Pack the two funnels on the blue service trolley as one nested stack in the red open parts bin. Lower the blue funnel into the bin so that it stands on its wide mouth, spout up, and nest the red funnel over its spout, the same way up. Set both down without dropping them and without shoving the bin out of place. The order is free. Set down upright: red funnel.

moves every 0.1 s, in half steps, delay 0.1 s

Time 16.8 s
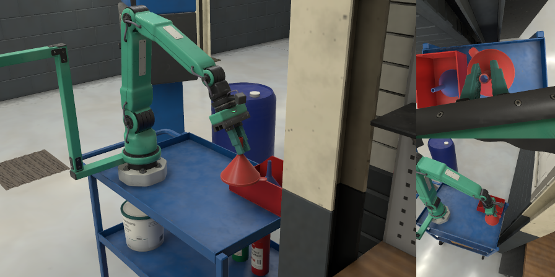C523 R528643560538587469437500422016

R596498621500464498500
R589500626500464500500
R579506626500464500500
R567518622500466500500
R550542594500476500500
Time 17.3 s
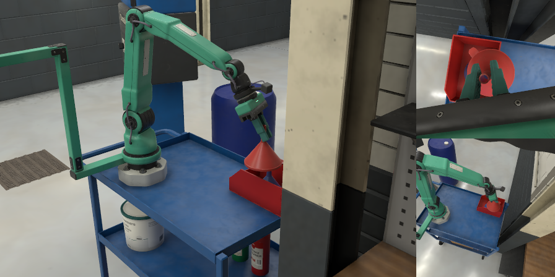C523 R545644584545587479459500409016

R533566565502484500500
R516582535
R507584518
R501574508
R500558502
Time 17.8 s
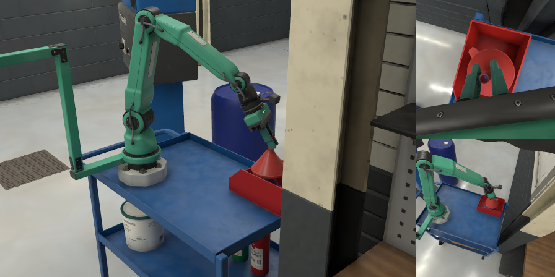C523 R549659592546587483465500406016

R500540500
R500528500
R500516500
hold
hold
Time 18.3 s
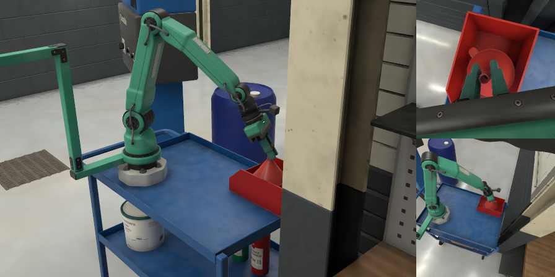C523 R549665592547587483465500406016

hold
R500500500500500500512
hold
hold
hold
R498498500500500500532
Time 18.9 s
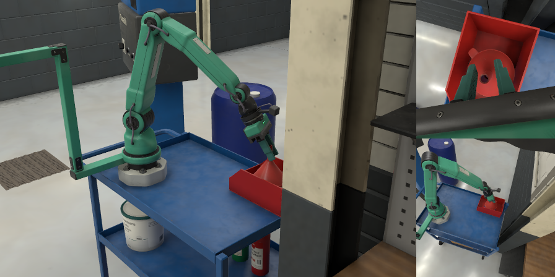C523 R549665592547587483465500406028

R491486502
R483468505500500500527
R472444511
R463422514500500500517
R465404512
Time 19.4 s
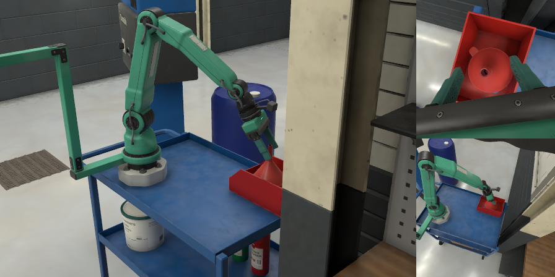C523 R546659593547587483465500406087

R474396509500500500516
R485402503
R494418501
R498448500
hold
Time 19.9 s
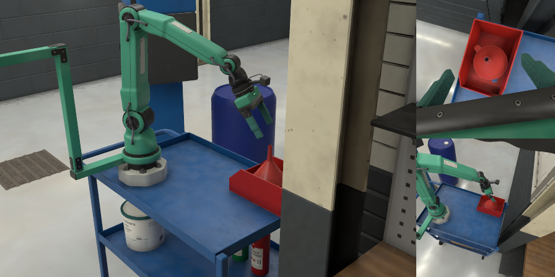C523 R542640595547587483465500406110

hold
R500498500
hold
hold
hold
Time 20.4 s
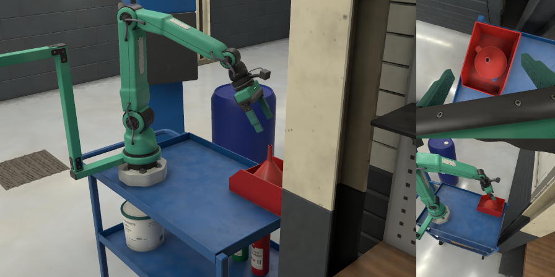C523 R542638595547587483465500406110

hold
hold
hold
hold
hold
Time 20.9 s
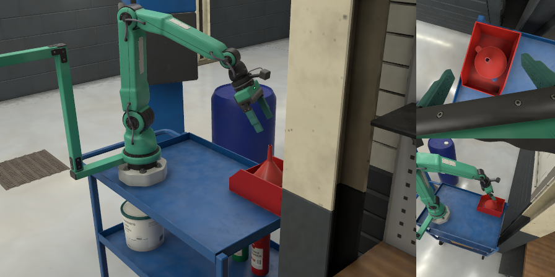C523 R542638595547587483465500406110

done
